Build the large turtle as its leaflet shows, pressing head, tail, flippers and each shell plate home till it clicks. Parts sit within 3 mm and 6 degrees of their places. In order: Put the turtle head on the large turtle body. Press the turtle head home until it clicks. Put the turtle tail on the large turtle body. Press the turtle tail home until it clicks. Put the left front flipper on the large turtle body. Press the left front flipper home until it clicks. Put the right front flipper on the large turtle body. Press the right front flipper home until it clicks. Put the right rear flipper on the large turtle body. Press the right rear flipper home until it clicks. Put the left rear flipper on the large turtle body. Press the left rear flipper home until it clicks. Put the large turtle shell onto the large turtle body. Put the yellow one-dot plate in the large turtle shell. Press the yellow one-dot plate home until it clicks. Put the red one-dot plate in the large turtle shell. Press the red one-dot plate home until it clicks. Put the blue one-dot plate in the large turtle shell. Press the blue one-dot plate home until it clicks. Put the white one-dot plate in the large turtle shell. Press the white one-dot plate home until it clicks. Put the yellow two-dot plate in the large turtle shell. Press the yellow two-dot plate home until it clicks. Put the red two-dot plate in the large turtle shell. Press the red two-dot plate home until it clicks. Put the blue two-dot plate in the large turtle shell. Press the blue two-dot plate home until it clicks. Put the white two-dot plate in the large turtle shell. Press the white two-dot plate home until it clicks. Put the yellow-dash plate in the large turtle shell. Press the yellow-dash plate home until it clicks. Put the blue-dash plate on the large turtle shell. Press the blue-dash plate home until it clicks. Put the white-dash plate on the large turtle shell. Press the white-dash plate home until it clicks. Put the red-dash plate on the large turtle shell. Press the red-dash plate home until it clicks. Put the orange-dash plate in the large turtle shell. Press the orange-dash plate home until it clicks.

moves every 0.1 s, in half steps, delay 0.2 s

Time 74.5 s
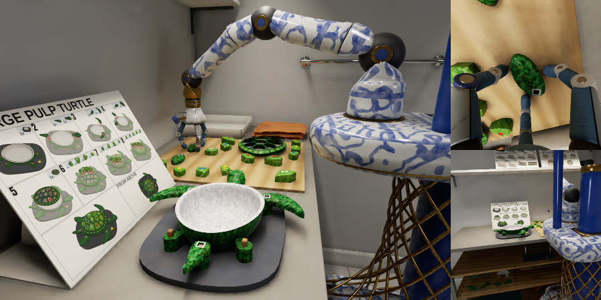C517 R470579530499600500463500593063t500460647i533520646m466519646e532474498

R502504499i501500501
R502490499
R502476499
R500466500
R500466500
R500478500
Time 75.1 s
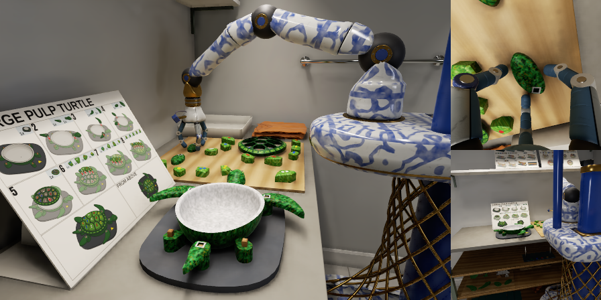C517 R470576530500600500463500593063t500460647i534520647m465520647e532471497

Ri500500499
hold
hold
R500518500
R500534500
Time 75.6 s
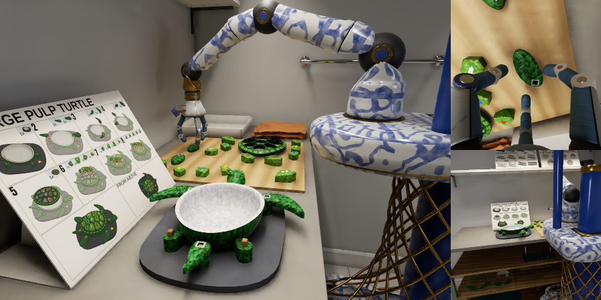C517 R470572530500600500463500593063t500460647i534520646m465520647e533470497

R500538500
R502530499
R500516500
R500508500
hold
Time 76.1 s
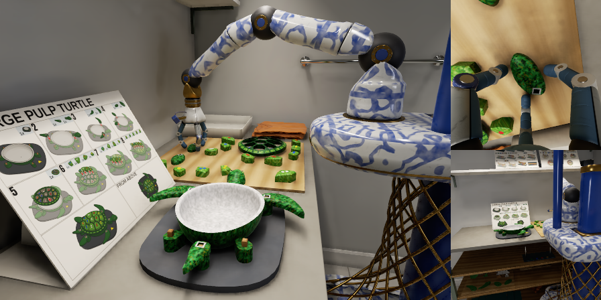C517 R470579530500600500464500593063t500460647i534519646m466520647e532474498

Ri500501501m501500500
R502504499
R502492499
R500476500
R500466500
R500466500
